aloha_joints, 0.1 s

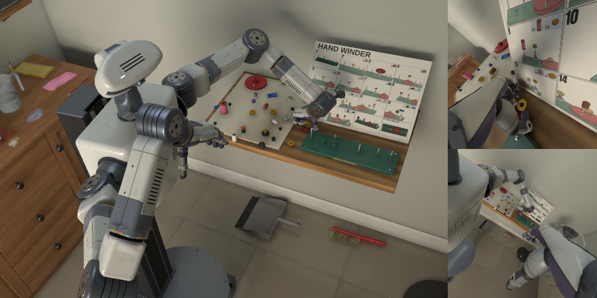R joints -66 130 126 118 -48 89 -172, 299 -118 458, -1 0 -100, 18 98 0, 96, tips 15 -12 123, 21 106 124, 4 106 125, -13 107 122, -28 104 102. L joints 92 69 -122 86 77 -94 165, 414 565 -4, 5 7 -100, 81 -59 0, 19, tips 17 -23 107, 17 -71 108, 6 -43 74, -10 -40 66, -21 -39 60. Torso joints 694. Base. Camera 680 -744 1186, -32 64 -70, 93 36 -9
[1.598, 1.205, -2.121, 1.503, 1.350, -1.647, 2.885, 0.20, 0.017, -0.023, 0.107, 0.017, -0.071, 0.108, 0.006, -0.043, 0.074, -0.010, -0.040, 0.066, -0.021, -0.039, 0.060, -1.159, 2.264, 2.198, 2.061, -0.846, 1.545, -3.007, 1.00, 0.015, -0.012, 0.123, 0.021, 0.106, 0.124, 0.004, 0.106, 0.125, -0.013, 0.107, 0.122, -0.028, 0.104, 0.102, 0.694, 0.000, 0.000, 0.000]

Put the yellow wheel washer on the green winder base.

[1.597, 1.204, -2.121, 1.502, 1.350, -1.645, 2.885, 0.19, 0.017, -0.025, 0.107, 0.017, -0.068, 0.108, 0.006, -0.043, 0.074, -0.010, -0.040, 0.066, -0.021, -0.039, 0.059, -1.159, 2.263, 2.198, 2.061, -0.845, 1.545, -3.007, 1.00, 0.015, -0.012, 0.123, 0.021, 0.106, 0.124, 0.004, 0.106, 0.125, -0.013, 0.107, 0.122, -0.028, 0.104, 0.102, 0.694, 0.000, 0.000, 0.000]
